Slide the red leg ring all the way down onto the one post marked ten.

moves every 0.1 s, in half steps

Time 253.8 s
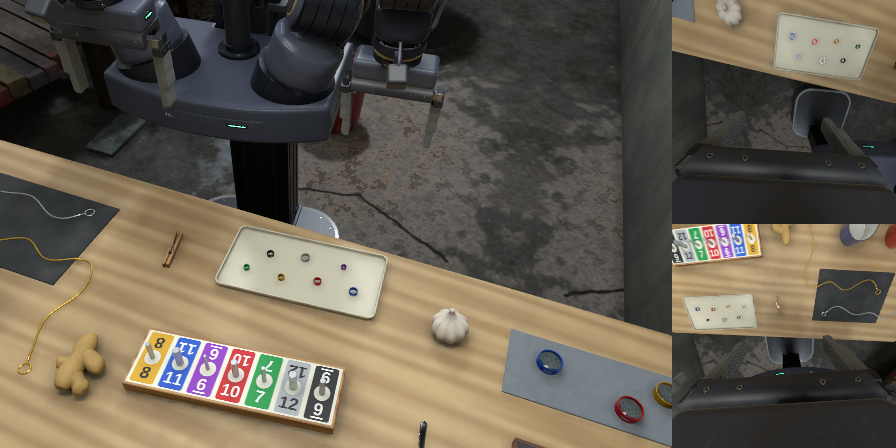C547 R434607405500600500402500519110e392539471 L522628417500600500402500519110e526534487

R499498503 L499498503500500500460
L493506494496500502460
L483518483492500502460
L472532469487500501500
L461546454481500502500
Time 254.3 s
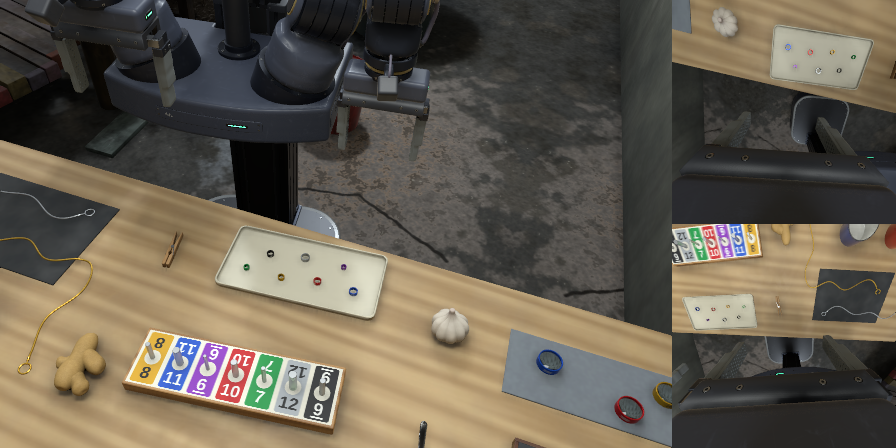C547 R434607405500600500402500519110e393539471 L518634412499600493402500519087e526535484

L454558444476500505460
L453564440474500505460
L452570439472500506464
L452574439471500505500
L454578440471500505500
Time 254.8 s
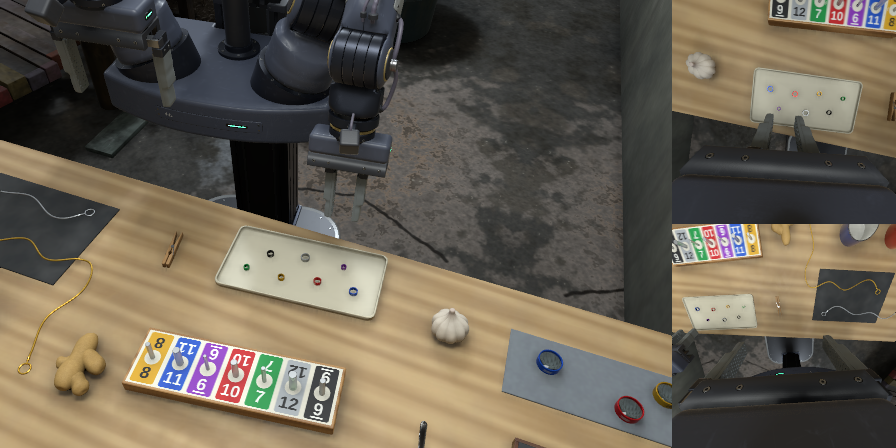C547 R434607405500600500402500519110e393539471 L507651397495596473402500519030e525538465

L455578446471500505500
L463574458474500505500
L469566470478500506500
L483546482484500503500
L493532490487500501500
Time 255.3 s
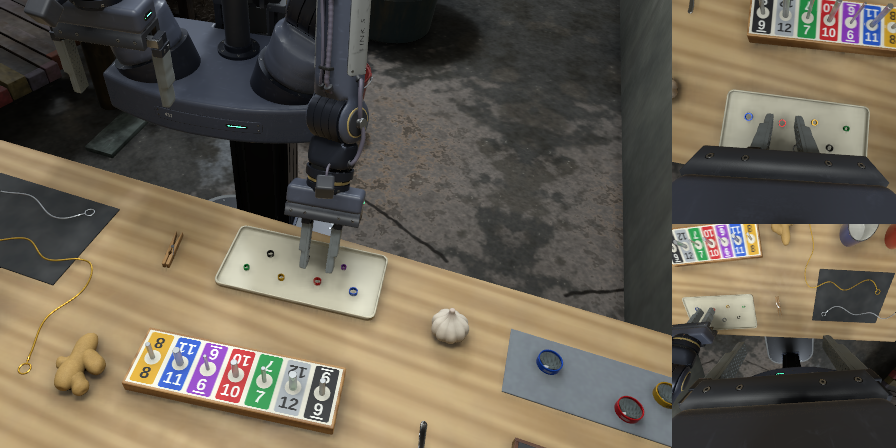C547 R434607405500600500402500519110e393539471 L498670386491588453402500519030e504545443

L500516496
hold
L501500502497500499500
hold
hold
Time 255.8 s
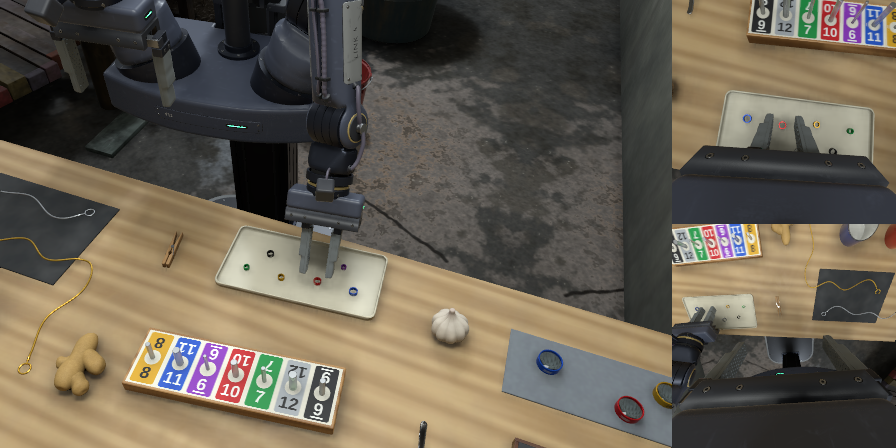C547 R434607405500600500402500519110e393539472 L498672385491587451402500519030e498547440

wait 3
L499496503
hold
hold
L501500502
L501508502
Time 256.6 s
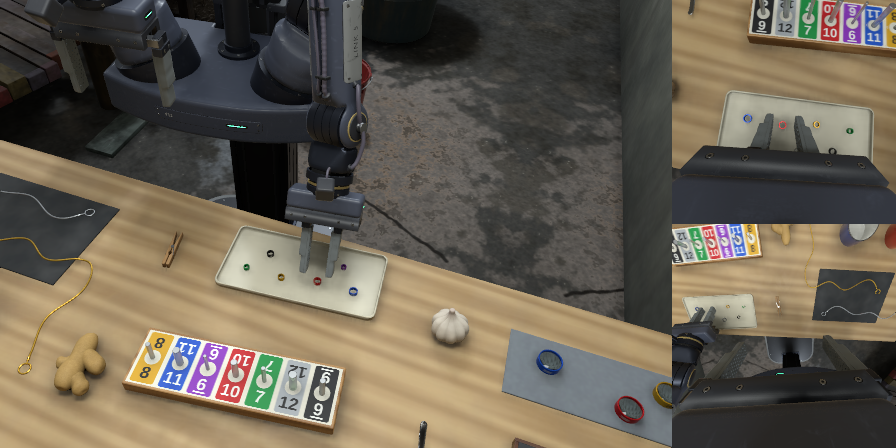C547 R434607405500600500402500519110e393539471 L498671385491587451402500519030e498547440

L501516502
L499522503
L499522503
L498518501
L498510501
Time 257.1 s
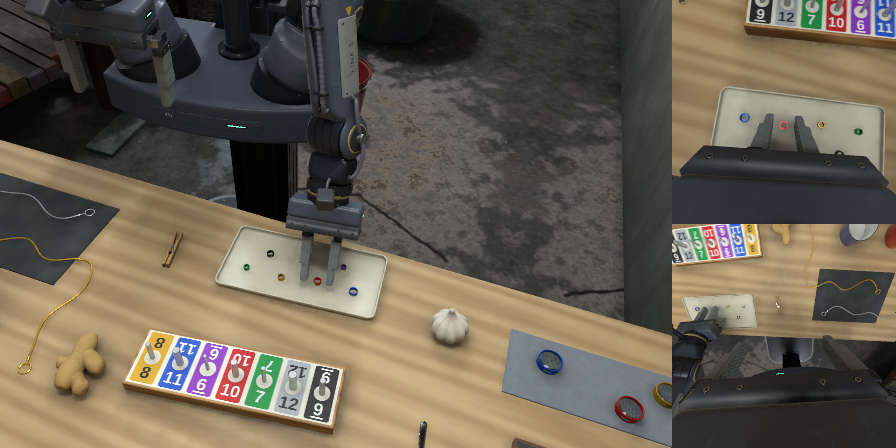C547 R434607405500600500402500519110e393539471 L498677385491587451402500519030e494551435

L499504503
hold
hold
L499498503500500500470
hold
hold
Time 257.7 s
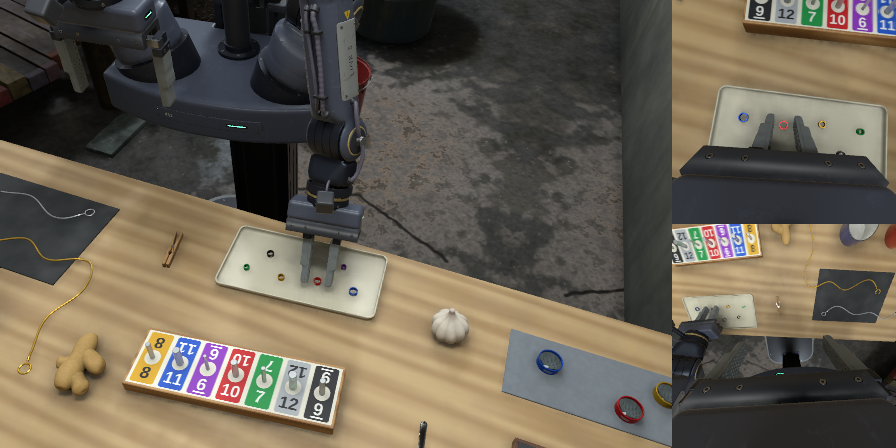C547 R434607405500600500402500519110e392539472 L498677386491587451402500519020e494551434

L500500500
hold
hold
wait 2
L498482501
L496466495
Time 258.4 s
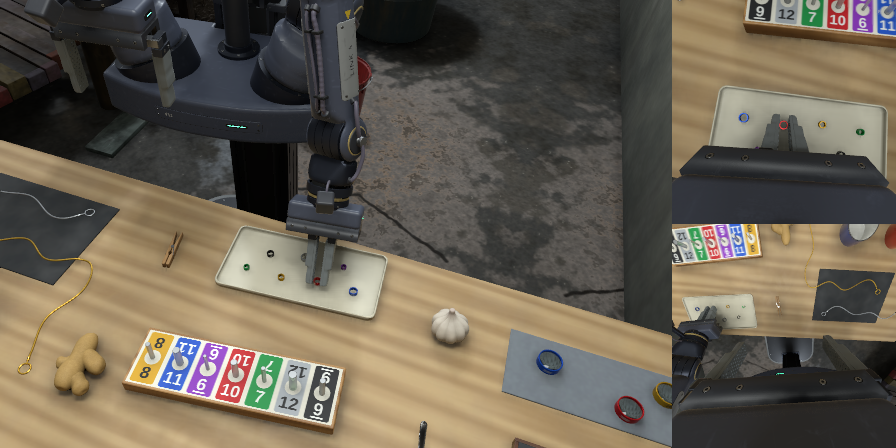C547 R434607405500600500402500519110e393539471 L498676385491587451402500519012e495550435

L488448484
L479440470
L469440453
L462448438
L456460428
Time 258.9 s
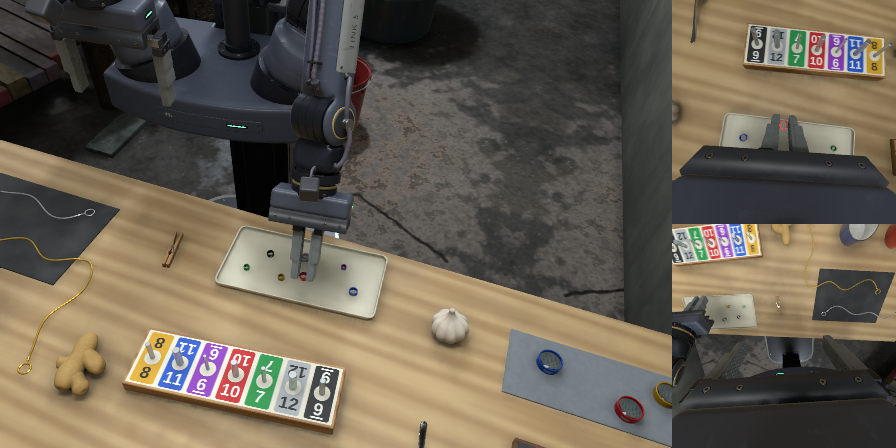C547 R434607405500600500402500519110e392539471 L493664377491587451402500519012e506544443

L454470424
L452482425
L450488422
L450496422
L454504424
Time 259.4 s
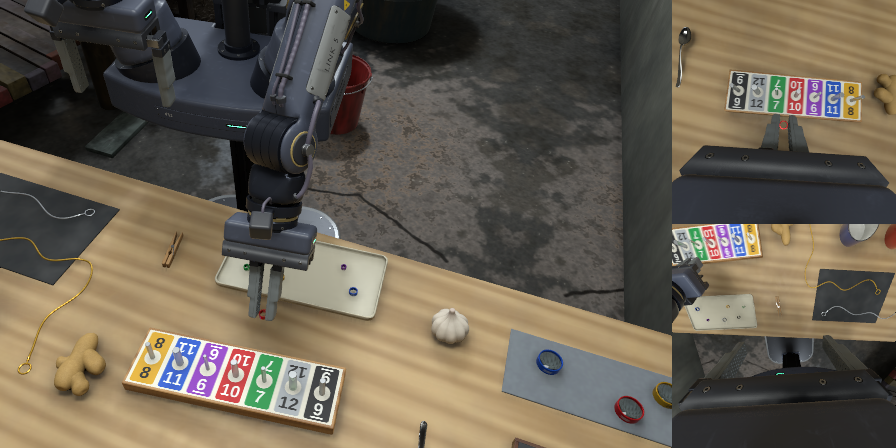C547 R434607405500600500402500519110e392539472 L479658354491587452402500519012e506552434

L460512437
L468516451
L479514470
L488512484
L495508494
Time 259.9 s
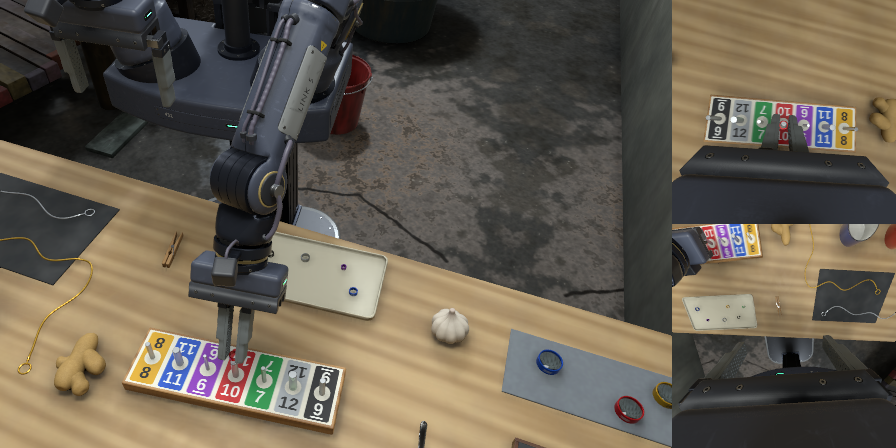C547 R434607405500600500402500519110e392539472 L472662342491587451402500519012e501560426

hold
hold
hold
L499500503
L499504503
L501506502
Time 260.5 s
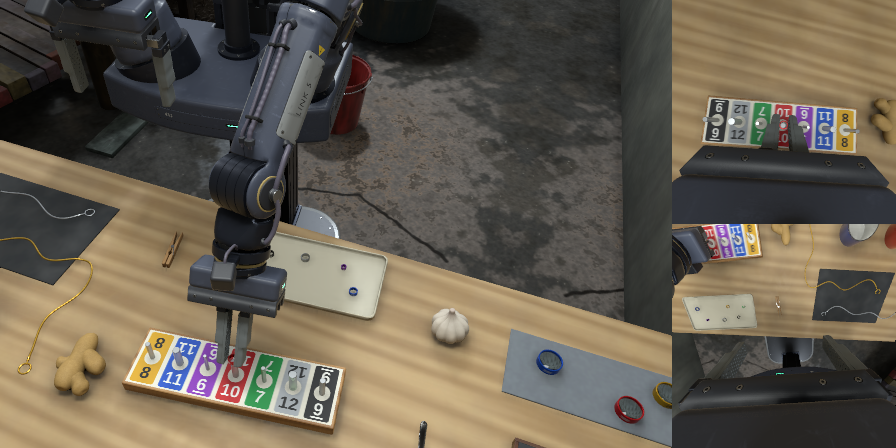C547 R434607405500600500402500519110e392539472 L471663342491587451402500519012e501561425

L501508502
L501510502
L499510503
L499514503
L499512503
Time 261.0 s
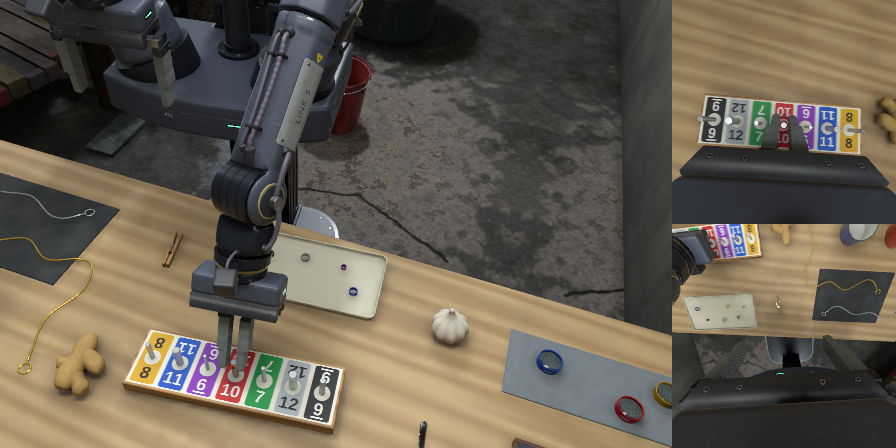C547 R434607405500600500402500519110e392539472 L472667342491587451402500519012e500563424

L499508503
L499508503
L499510503
L501510502
L501510502
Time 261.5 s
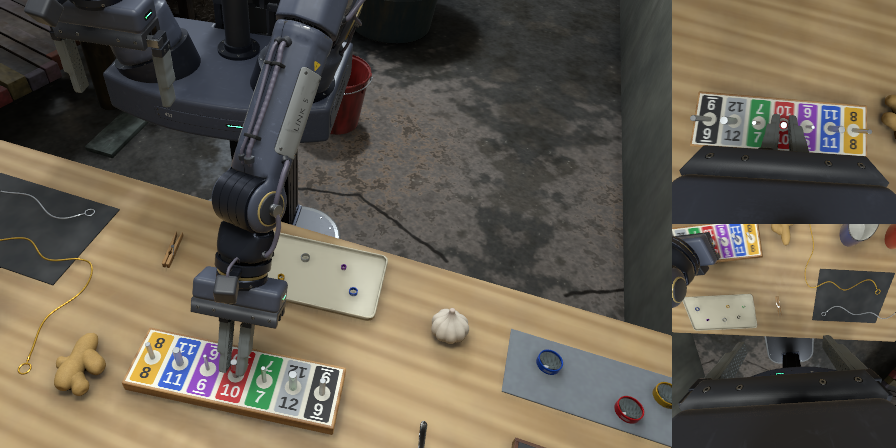C547 R434607405500600500402500519110e392539472 L471669342491587451402500519012e499564423

L501508502
L499510503
L499510503
L499510503
L499508503
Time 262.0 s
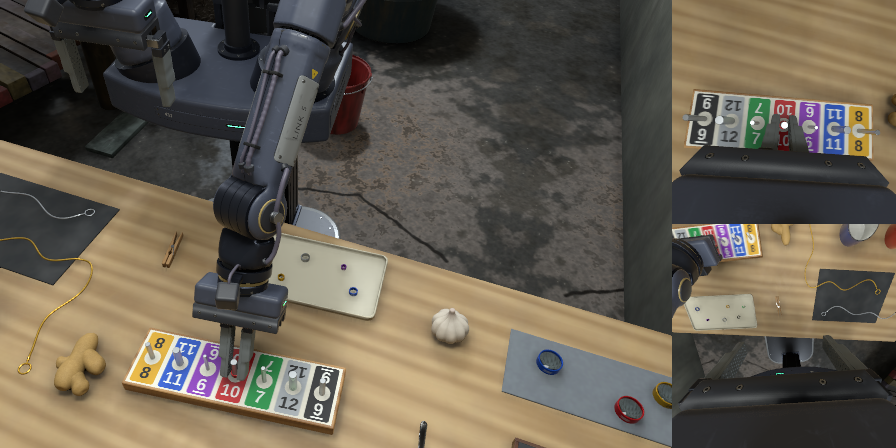C547 R434607405500600500402500519110e392539472 L472673342491587451402500519012e498566422

L499506503
hold
hold
L499502503502500499516
hold
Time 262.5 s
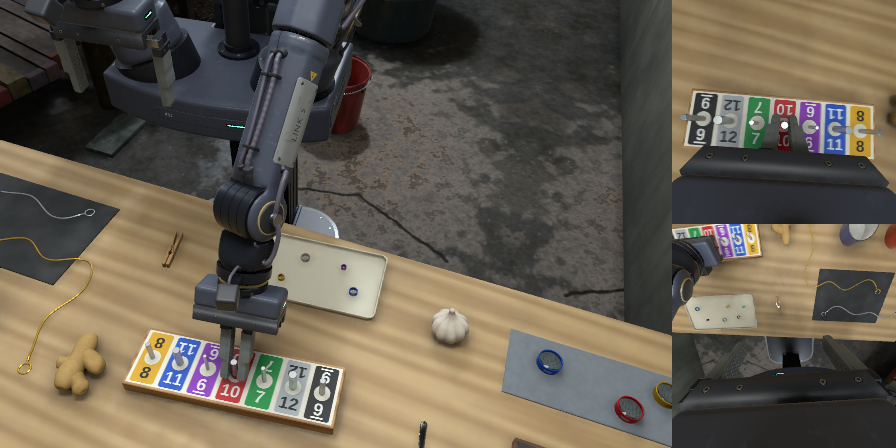C547 R434607405500600500402500519110e392539472 L472673342491587451402500519012e498566421

hold
hold
hold
L500498500
L501494502
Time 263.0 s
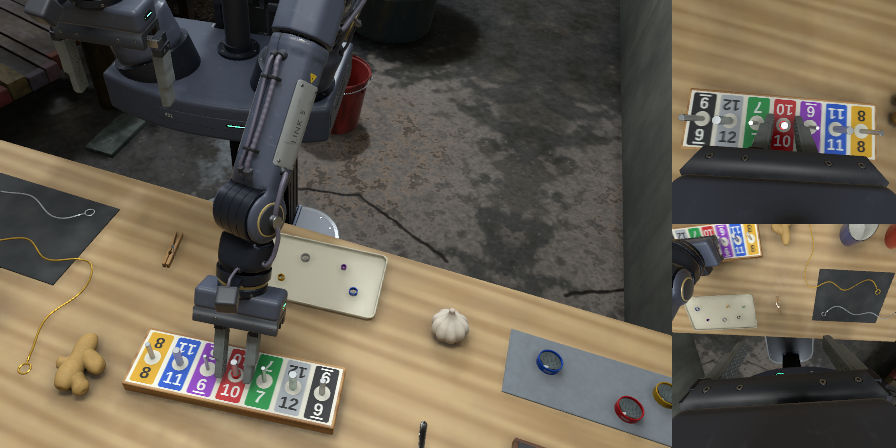C547 R434607405500600500402500519110e392539472 L472674342491587452402500519028e498566421

L501478502
L499456503e524484513
L498436501e529474520
L501424502e527468525
L501418513e522462534
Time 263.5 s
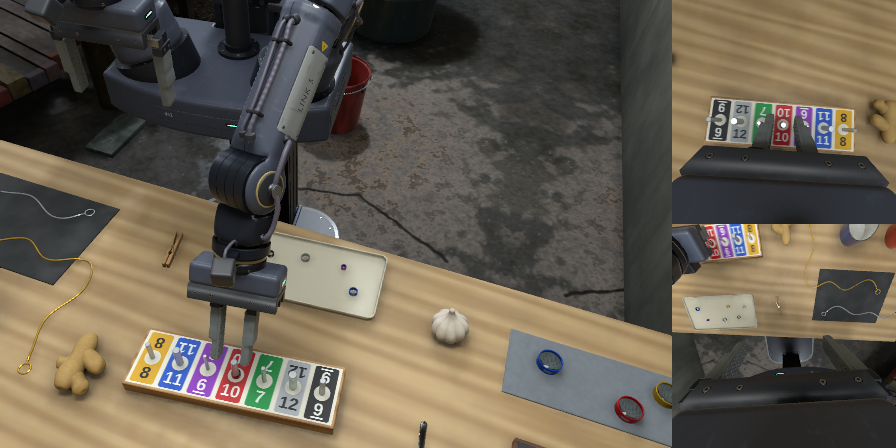C547 R434607405500600500402500519110e392539472 L472659342491587451402500519028e503560425

L503422525e520460539
L502436532e516462539
L503456536e513468534
L505474531e509478524
L503484521e506486517
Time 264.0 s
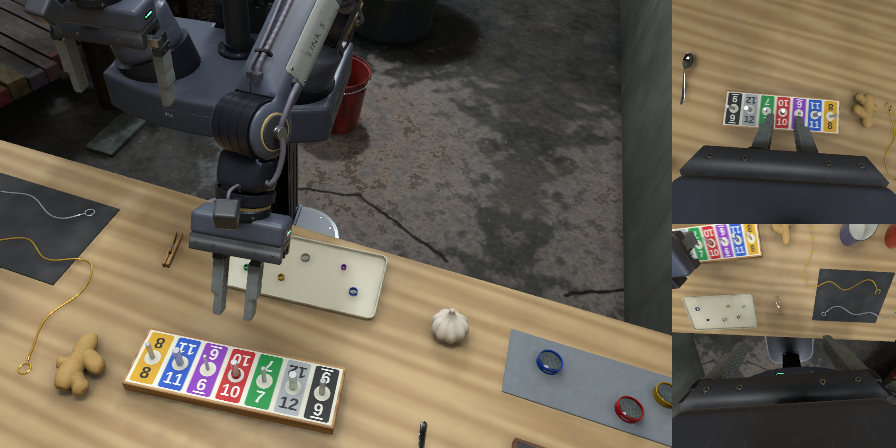C547 R434607405500600500402500519110e392539472 L473647350491587451402500519028e507551435

L501492513e502494508
hold
hold
hold
hold
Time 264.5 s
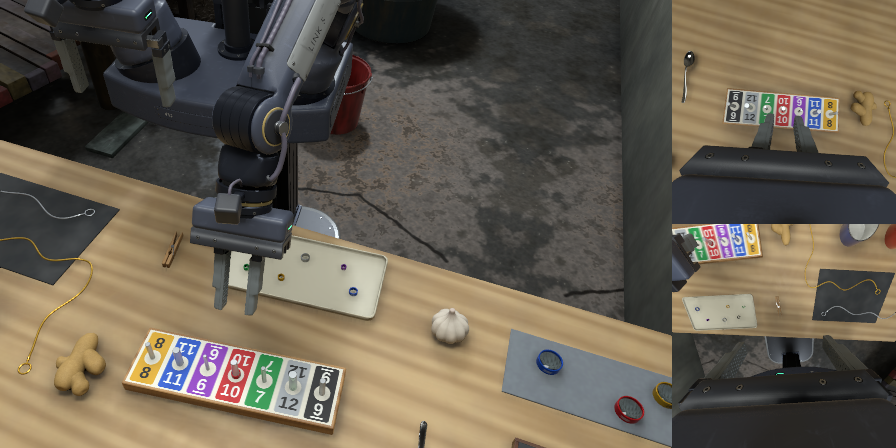C547 R434607405500600500402500519110e393539472 L473646350491587451402500519028e507550437

hold
hold
hold
hold
hold
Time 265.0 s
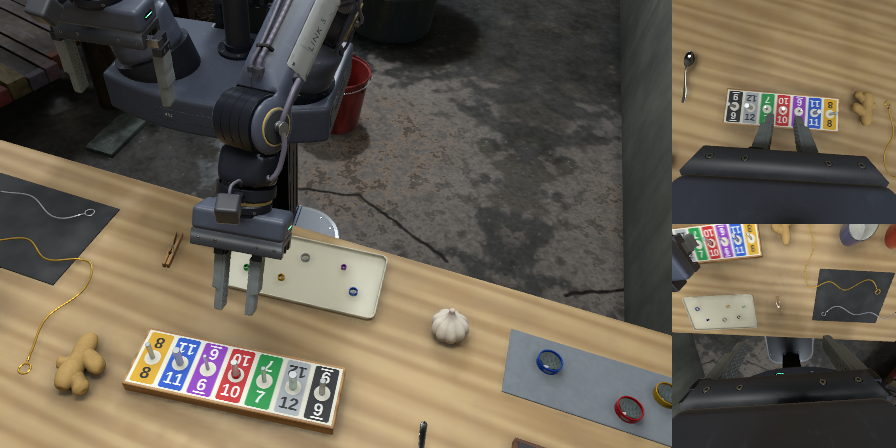C547 R434607405500600500402500519110e392539472 L473646350491587451402500519028e507550437

done
